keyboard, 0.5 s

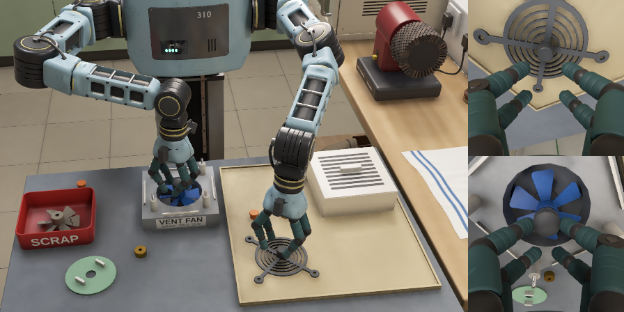R -132 906 1075, -4 100 -8, 90 0 -44, 24, tips 19 -19 131, 19 21 132, -19 14 129, -19 -13 129. L 96 912 900, -9 98 -18, 89 0 -46, 32, tips 19 24 131, 19 -24 131, -19 -24 131, -19 24 131. Base. Camera 977, 0 61 79, 100 0 0

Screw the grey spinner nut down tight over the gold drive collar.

R> a8 w16 e59 x17 thumb 0 9 -3 index 0 -14 -6 middle 0 -13 -5 ring 0 14 -5
